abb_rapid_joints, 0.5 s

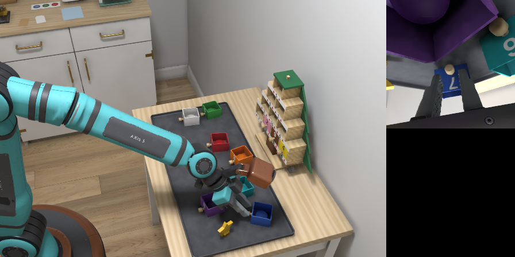R joints 9 5 118 -30 21 41, 768 -150 38, 58 -27 -77, 42 91 -1, 24. Camera 487 -849 1050, 13 72 -68, 98 -18 -1
MoveAbsJ [8.7,4.8,117.6,-30.2,21.3,40.7], vmax, fine, tool0;
g_MoveTo 24.3;

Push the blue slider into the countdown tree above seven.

MoveAbsJ [8.9,6.1,118.2,-32.7,19.6,43.2], vmax, fine, tool0;
